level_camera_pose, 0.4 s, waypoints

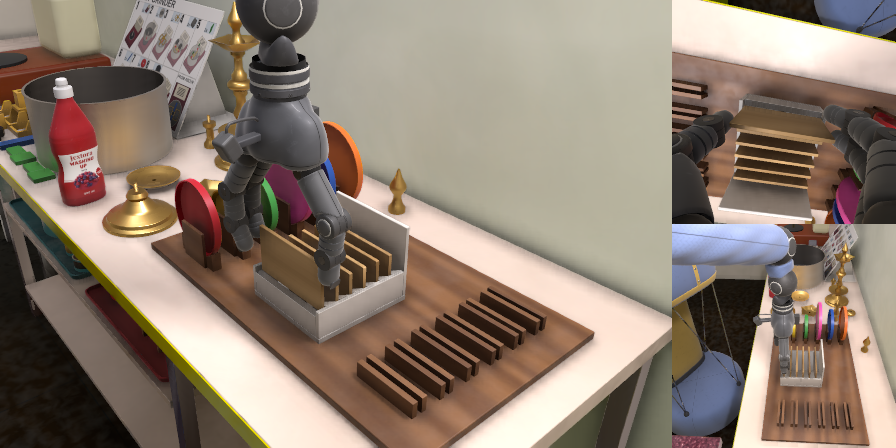R -56 362 619, 0 100 0, -73 0 68, 105, tips 0 -68 177, 15 53 178, -15 66 178. Camera 471, 0 47 88, 100 0 0
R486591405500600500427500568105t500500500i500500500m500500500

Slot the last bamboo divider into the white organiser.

R486595405500600500427500568090t500508501m500488500
